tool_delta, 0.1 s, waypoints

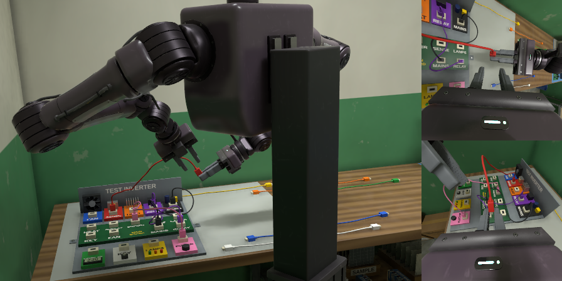R -44 434 1376, -86 50 -12, -14 0 99, 11. L -78 371 1314, 36 77 53, 86 -49 13, 34. Base. Camera 1442, -1 23 97, 100 5 0

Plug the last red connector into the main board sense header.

R500500500500500501489 L514502542506501502500 B500500500
